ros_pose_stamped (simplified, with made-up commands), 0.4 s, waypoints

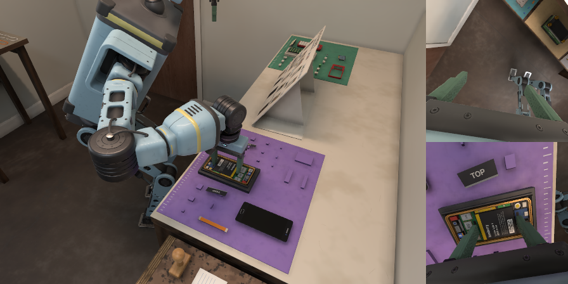R 379 -414 32, 0 1 -100, -89 46 0, 72. L 345 429 208, 0 0 -100, 0 -100 0, 110. Base. Camera 332 -1022 689, 0 74 -68, 100 0 0
right_pose: {position: {x: 0.3791, y: -0.4142, z: 0.0317}, orientation: {x: -0.521, y: 0.854, z: 0.003, w: 0.003}}
right_gripper: {position: 0.0725}
left_pose: {position: {x: 0.3454, y: 0.4289, z: 0.2085}, orientation: {x: -1.000, y: 0.000, z: 0.000, w: 0.000}}
left_gripper: {position: 0.1100}
base: {forward: 0.0000, left: 0.0000, turn_left: 0.000}

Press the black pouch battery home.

right_pose: {position: {x: 0.3791, y: -0.4143, z: 0.0392}, orientation: {x: -0.521, y: 0.854, z: 0.002, w: 0.003}}
